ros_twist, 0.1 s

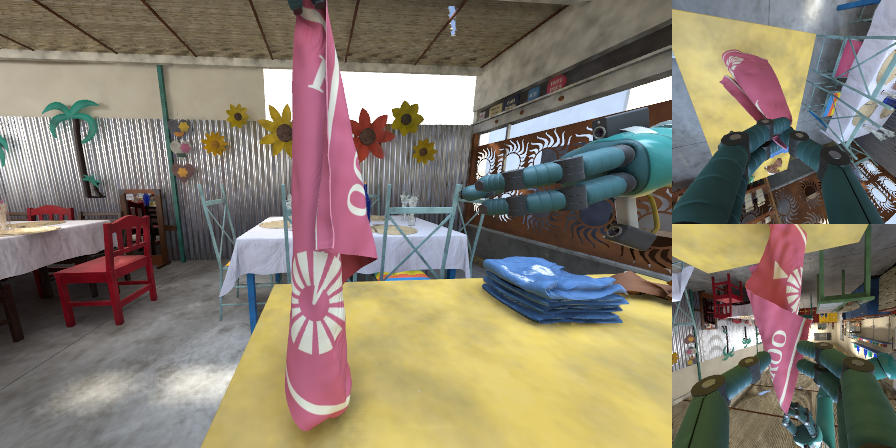R 438 -157 1090, 17 96 -24, -98 18 -1, 27, tips 0 -23 145, 12 22 146, -12 21 146. L 467 32 1294, 43 -22 -88, 90 12 41, 0, tips 0 3 146, 12 -1 147, -12 -5 147. Base. Head 0 10. Camera 201 0 1098, 98 0 -17, 0 -100 0

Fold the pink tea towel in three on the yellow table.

right_twist: {linear: {x: 0.000, y: 0.000, z: 0.000}, angular: {x: 0.00, y: 0.00, z: 0.00}}
right_gripper: {position: 0.028}
right_thumb: {thumb_x: 0.000, thumb_y: 0.000, thumb_z: 0.000}
right_index: {index_x: 0.000, index_y: 0.000, index_z: 0.000}
right_middle: {middle_x: 0.000, middle_y: 0.000, middle_z: 0.000}
left_twist: {linear: {x: 0.000, y: 0.000, z: 0.000}, angular: {x: 0.00, y: 0.00, z: 0.00}}
left_gripper: {position: 0.000}
left_thumb: {thumb_x: 0.000, thumb_y: 0.000, thumb_z: 0.000}
left_index: {index_x: 0.000, index_y: 0.000, index_z: 0.000}
left_middle: {middle_x: 0.000, middle_y: 0.000, middle_z: 0.000}
cmd_vel: {linear: {x: 0.000, y: 0.000}, angular: {z: 0.00}}
head: {pan: 0.00, tilt: 0.00}
